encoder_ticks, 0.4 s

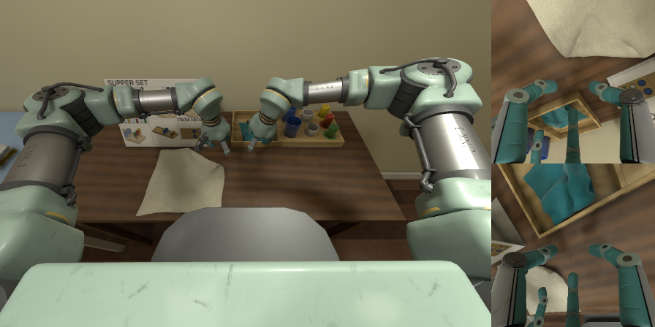R joints 95 24 -106 102 -121 72 30, 533 -42 117, 23 19 -95, -81 -50 -30, 56, tips 0 -36 146, 31 18 147, -31 18 146. L joints 86 29 -93 105 -134 97 139, 515 89 115, 19 -5 -98, 1 100 -5, 56, tips 0 36 146, 31 -18 146, -31 -18 147. Torso joints 373. Base. Head 0 55. Camera 98 -1 595, 56 0 -83, -1 -100 0
3124,2326,838,3213,667,2872,2387,56,0,-36,146,31,18,147,-31,18,146,3026,2374,988,3248,520,3148,3626,56,0,36,146,31,-18,146,-31,-18,147,373,0,0,2048,2045,2678

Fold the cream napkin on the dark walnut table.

3073,2195,873,3165,647,2871,2476,55,0,-36,146,31,17,146,-31,18,146,3000,2539,969,3419,517,3159,3630,56,0,36,146,31,-18,146,-31,-18,146,372,0,0,2048,2045,2678
